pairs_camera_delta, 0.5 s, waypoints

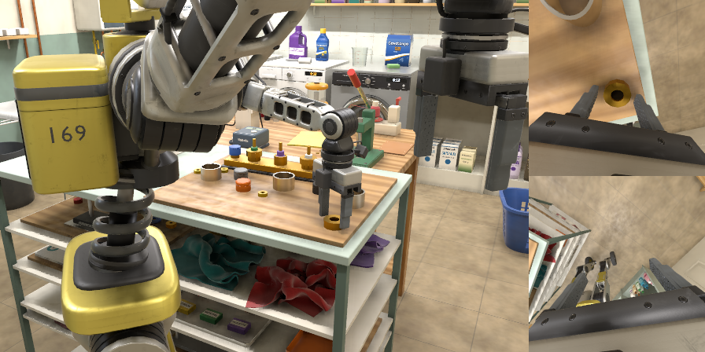R 214 -17 537, 0 94 34, 33 32 -89, 110. L 153 89 1063, 0 94 34, 50 30 -82, 64. Base. Camera 482, 0 -94 -34

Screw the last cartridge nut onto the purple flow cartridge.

R: position x=+1 y=-1 z=+1 | L: position x=+0 y=+8 z=+3 rotation rx=+0.0 ry=+0.0 rz=-0.1 | base forward=+0 left=+0 turn_left=+0.0
